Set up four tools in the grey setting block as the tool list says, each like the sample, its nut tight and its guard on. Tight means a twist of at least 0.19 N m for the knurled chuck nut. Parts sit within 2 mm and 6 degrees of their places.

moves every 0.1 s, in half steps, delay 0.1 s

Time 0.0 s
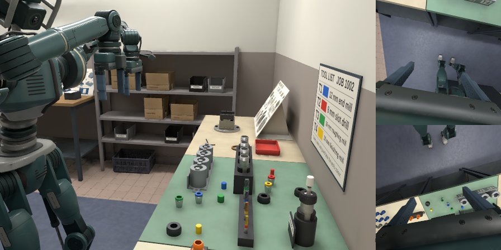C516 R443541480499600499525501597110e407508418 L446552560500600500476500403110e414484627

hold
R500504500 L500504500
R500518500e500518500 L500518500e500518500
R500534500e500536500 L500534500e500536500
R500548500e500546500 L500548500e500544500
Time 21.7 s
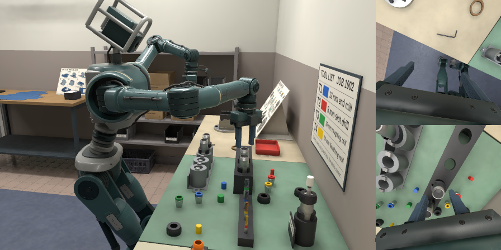C516 R554594509500600499588501548049e498541459 L508572623500600500502500400110e460504680

R500538500
R500530500
R500518500
hold
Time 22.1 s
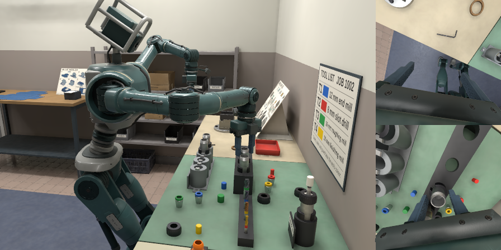C516 R554602509499600499588501548049e499544459 L508572623500600500502500400110e460504680

hold
R500500500500500500460
R500500500500500500460
R500500500500500500460
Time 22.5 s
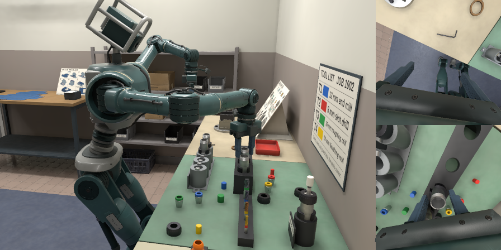C516 R554602509500600499588501548049e499545459 L508572623500600500502500400110e460504680

R500500500500500500460
hold
hold
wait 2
R500474500
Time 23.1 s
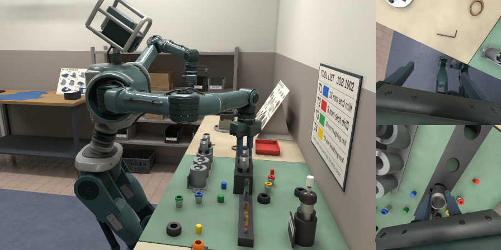C516 R554603509500600499588501548032e499545459 L508572623500600500502500400110e460504680

R500446500
R501416502502500499500
R498404501502502499500
R490420503500508500500
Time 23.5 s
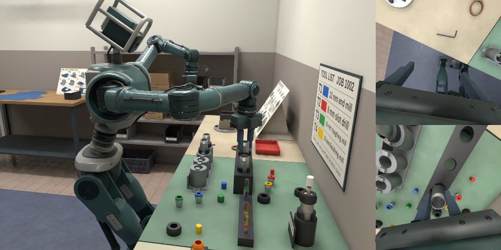C516 R554593509499600499588501548032e499541459 L508572623500600500502500400110e460504680

R481446504500516500500
R471464506500526500500
R462472506500534500500
R457480509500536500500
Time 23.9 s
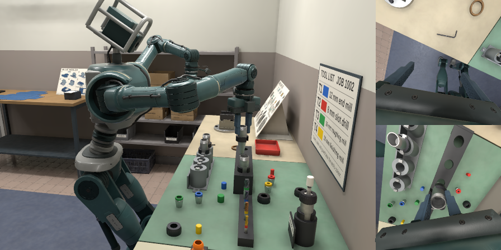C516 R550580510499600499593501537032e497536458 L508572623500600500502500400110e460504680

R458484508500538500500
R458488508500538500500e484486484
R456490508500538500500
R456490508500538500500
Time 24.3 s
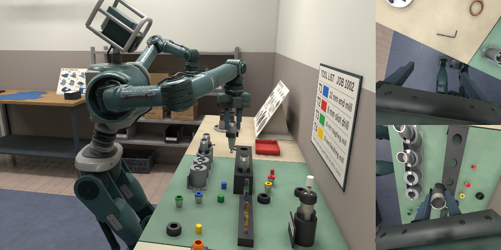C516 R541577511500600499600500510032e494534455 L508572623500600500502500400110e460504680

R458492508500538500500
R458494508500538500500
R457494509500536500500
R458496508501536502500
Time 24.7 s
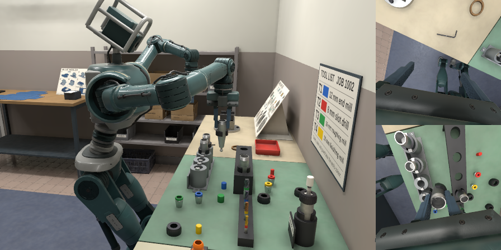C516 R532576513500600499598500481032e491532452 L508572623500600500502500400110e460504680

R458498508501538502500
R458502508498538501500
R458504508498538501500
R460510507500536500500
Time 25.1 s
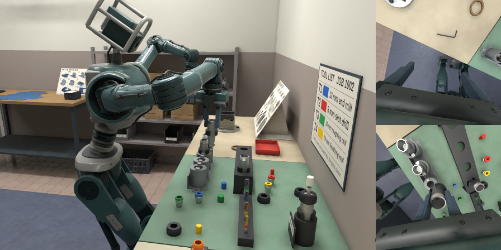C516 R523577515499600499589500454032e489532449 L508572623500600500502500400110e460504680

R465516507500530500500
R475524505500522500500
R488526503500512500500
R494516501
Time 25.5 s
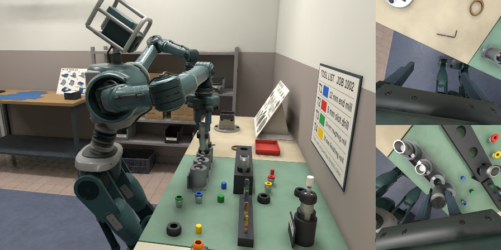C516 R516581517500600499576500435032e487533448 L508572623500600500502500400110e460504680

hold
R500496500500500500500
R500496500
R500500500
R500514500e499502498
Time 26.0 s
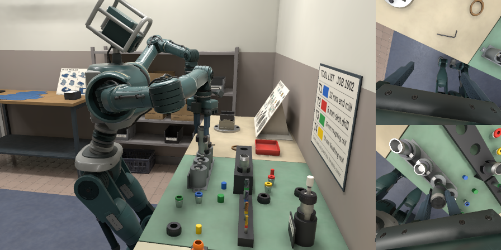C516 R515583517499600499575500434032e487534448 L508572623500600500502500400110e460504680

R500532500500502500500e500506500
R500548500
R500554500
R498552501
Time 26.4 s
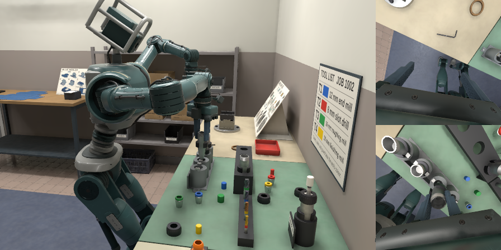C516 R515590517499600499575500433032e487536447 L508572623500600500502500400110e459505680

R498542501
R500528500
R500516500
R500508500
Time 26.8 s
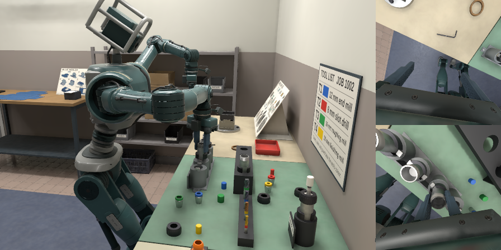C516 R515601517499600499575500433032e488541447 L508572623500600500502500400110e459505680

R500506500
hold
hold
R500502500500500500514
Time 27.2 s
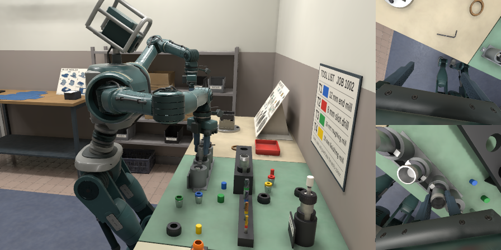C516 R515602517499600499575500433032e488542447 L508572623500600500502500400110e459505680

R500502500500500500510
hold
hold
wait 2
R500476500
